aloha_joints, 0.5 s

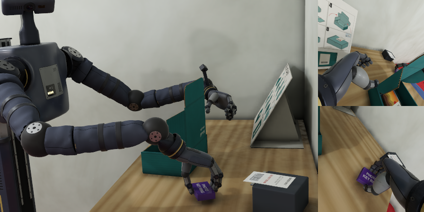R joints 58 36 -51 63 69 -50 -14, 717 -262 33, 11 6 -99, 88 46 12, 44, tips 16 15 124, 20 74 125, 4 74 125, -13 74 122, -27 69 109. L joints 47 24 -14 60 90 -65 12, 696 169 150, -10 -92 -38, -99 11 0, 56, tips 15 -11 124, 21 -82 125, 4 -82 125, -13 -83 121, -28 -85 109. Torso joints 665. Base. Camera 943 -1356 510, -29 93 -21, 96 28 -6
[0.825, 0.414, -0.250, 1.040, 1.571, -1.134, 0.205, 0.58, 0.015, -0.011, 0.124, 0.021, -0.082, 0.125, 0.004, -0.082, 0.125, -0.013, -0.083, 0.121, -0.028, -0.085, 0.109, 1.004, 0.634, -0.891, 1.101, 1.198, -0.877, -0.243, 0.46, 0.016, 0.015, 0.124, 0.020, 0.074, 0.125, 0.004, 0.074, 0.125, -0.013, 0.074, 0.122, -0.027, 0.069, 0.109, 0.665, 0.000, 0.000, 0.000]

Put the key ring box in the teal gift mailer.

[0.825, 0.414, -0.250, 1.040, 1.571, -1.134, 0.205, 0.58, 0.015, -0.012, 0.124, 0.021, -0.082, 0.125, 0.004, -0.082, 0.125, -0.013, -0.083, 0.121, -0.028, -0.085, 0.110, 1.112, 0.664, -0.864, 1.179, 1.196, -1.028, -0.173, 0.30, 0.016, 0.045, 0.117, 0.020, 0.058, 0.121, 0.004, 0.065, 0.123, -0.013, 0.070, 0.121, -0.027, 0.069, 0.109, 0.665, 0.000, 0.000, 0.000]
